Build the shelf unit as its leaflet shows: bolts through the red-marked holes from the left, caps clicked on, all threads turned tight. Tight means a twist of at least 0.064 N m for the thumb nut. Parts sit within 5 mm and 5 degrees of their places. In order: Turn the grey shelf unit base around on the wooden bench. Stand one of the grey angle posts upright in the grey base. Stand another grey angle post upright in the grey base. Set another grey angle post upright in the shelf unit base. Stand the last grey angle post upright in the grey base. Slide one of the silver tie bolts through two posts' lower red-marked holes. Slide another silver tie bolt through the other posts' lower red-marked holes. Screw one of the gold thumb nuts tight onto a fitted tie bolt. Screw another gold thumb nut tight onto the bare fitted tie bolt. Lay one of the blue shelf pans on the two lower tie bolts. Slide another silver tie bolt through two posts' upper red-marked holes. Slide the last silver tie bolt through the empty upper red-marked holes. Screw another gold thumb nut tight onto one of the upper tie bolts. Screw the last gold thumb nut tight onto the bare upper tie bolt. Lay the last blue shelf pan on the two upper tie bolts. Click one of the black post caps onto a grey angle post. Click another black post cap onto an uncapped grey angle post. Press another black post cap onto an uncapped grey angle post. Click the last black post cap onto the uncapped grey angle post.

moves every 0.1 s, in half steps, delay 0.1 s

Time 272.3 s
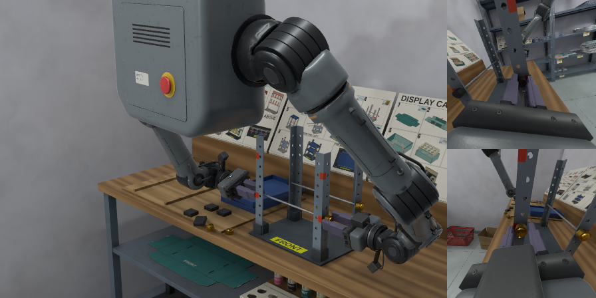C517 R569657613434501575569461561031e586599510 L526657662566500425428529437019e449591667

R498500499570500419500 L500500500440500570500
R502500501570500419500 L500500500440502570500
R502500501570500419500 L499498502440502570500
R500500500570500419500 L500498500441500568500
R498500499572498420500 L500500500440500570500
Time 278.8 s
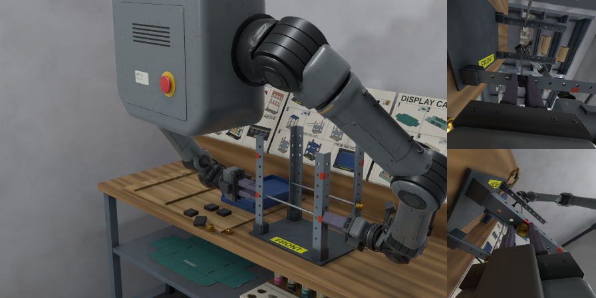C517 R569657613435501576436447445031e592592509 L526656662566500425502400502019e445584672

R500500500553500438488 L500498500454500553500
R500500500526498473500 L500500500478500525500
L500500500
R500500500500500500500
hold
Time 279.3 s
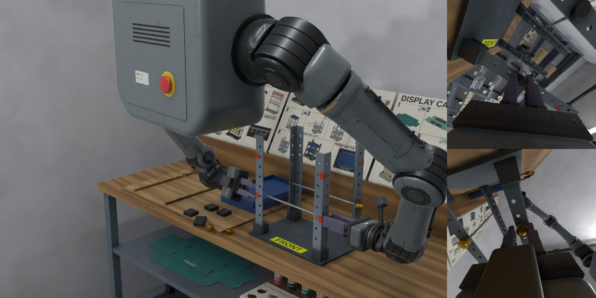C517 R569657613434501575425492434025e594591511 L526656662565500424533410528019e446584672

hold
R499500502483500518500 L500500500514500482500
R499500502454502553494 L500500500538500454500
R499500502434502574500 L500500500555500434500
R500500500430502581500 L501500498560500430500
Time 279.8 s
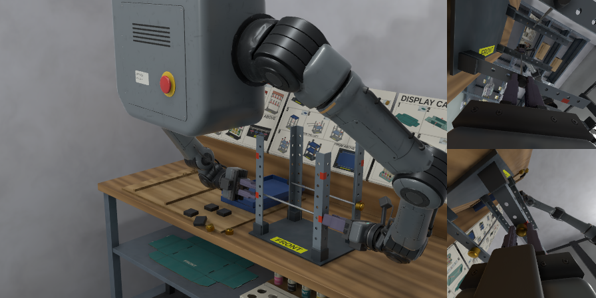C517 R568657613434501575435449444024e593592509 L526656662565500424503400503019e446584672

R502500501430502581500 L501500498560500430500
R500502500428502580500 L499500497560500430500
R501502503428500580500 L500500500560500430500
R499502502428500580500 L500498500560500430500
R500502500428502580500 L500498500560500430500
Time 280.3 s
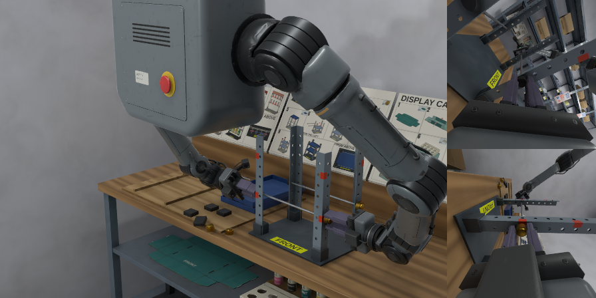C517 R569657613434501575492401493024e591594508 L526656662565500424448428455019e446586671

R500502500428502582500 L501500498560500430500
R500502500428502582500 L501500498560500430500e506512492
R500502500428500580500 L500500500560500430500
R499502502430500581500 L500500500560500430500
R500502500428502580500 L500500500560498430500
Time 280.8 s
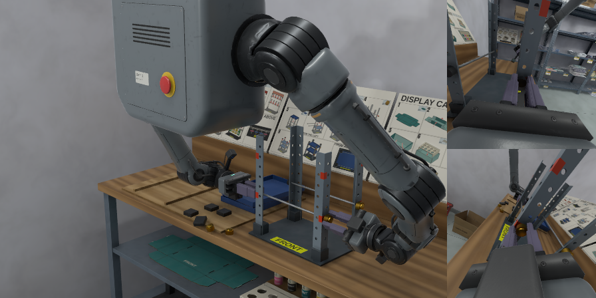C517 R568657613434500575561441553024e587598508 L526656662565500424425510435019e448589669

R500502500428500580500e480514521 L501500498560498430500
R500502500430500581500 L500500500560500430500
R499502502430502581500 L501500503560500430500
R500502500428502580500 L500500500560498430500
R500502500444500563500 L501500498546498447500
